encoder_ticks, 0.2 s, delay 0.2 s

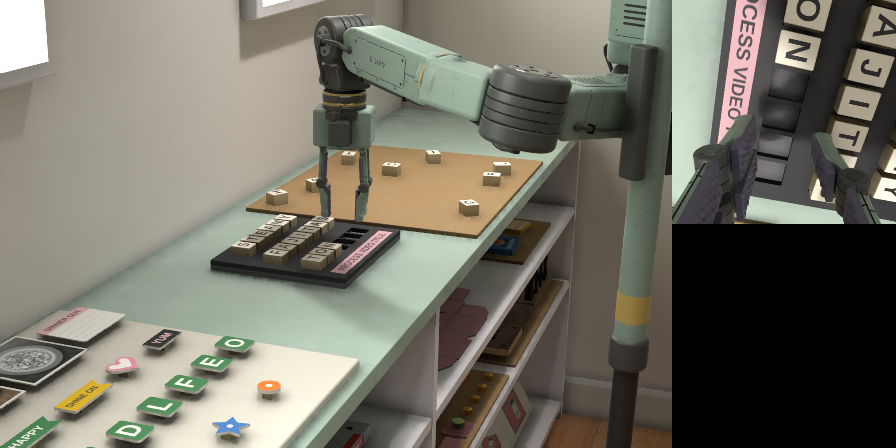R joints -113 97 81 115 80 95 40, 478 361 73, 0 1 -100, 68 74 1, 39. Torso joints 553. Base. Camera -855 1239 547, 80 -52 -30, -54 -84 0
762,3150,2970,3354,2962,3130,2501,39,553,0,0,2048

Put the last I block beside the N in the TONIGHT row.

915,3181,2983,3394,2933,3097,2035,39,554,0,0,2048
